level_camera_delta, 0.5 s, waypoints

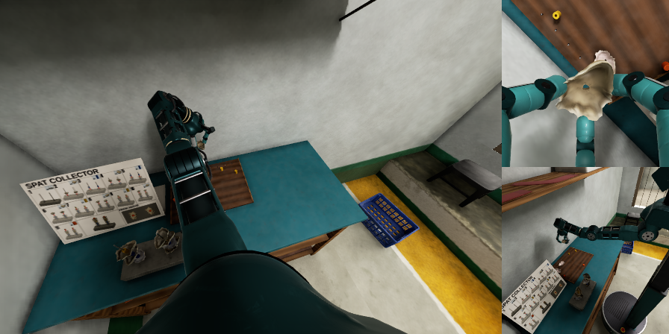R -237 510 565, -4 99 10, -80 3 -60, 41, tips 0 -27 152, 25 14 152, -26 15 152. Base. Camera 785, 0 77 64, 100 0 0

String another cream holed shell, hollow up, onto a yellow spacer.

R418493335499436500485t500507498i492494497m506496498 B500500500
